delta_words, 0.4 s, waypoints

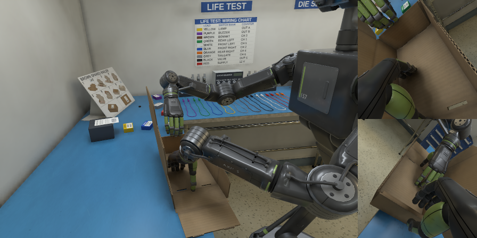R -22 369 775, -4 100 -4, 21 -3 -98, 30, tips 15 25 124, 21 69 125, 4 69 125, -12 70 122, -27 72 109. L 8 449 578, -3 100 1, 34 2 -94, 96, tips 16 8 123, 21 -106 124, 4 -106 125, -13 -106 122, -28 -104 102. Base. Camera 1365, -2 38 93, 100 4 0

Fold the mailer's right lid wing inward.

R left 4 down 1 away 17 tipaway 1 open 1t500500500i500500500m500500500r500500500l500500500 L right 4 down 13 near 4 tipnear 2 tipright 2t501501500i500500499m501507502r500500500 B500500500
